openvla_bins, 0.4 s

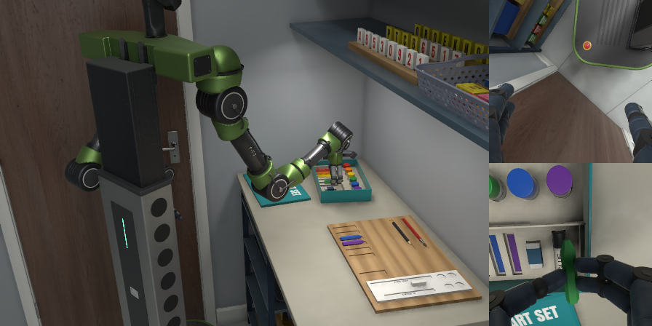R 355 76 2062, 4 93 37, 6 37 -93, 7, tips 0 -12 128, 12 12 131, -12 12 131. L -326 260 2121, 19 82 53, -67 50 -54, 126, tips 0 75 145, 12 -74 147, -12 -74 147. Base. Camera 1857, -4 -91 -41

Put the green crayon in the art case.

127 100 198 132 134 131 0 128 128 128 128 128 128 128 128 128 128 128 128 128 128 128 255 128 128 128 128 128 128 128 128 128 128 128 128
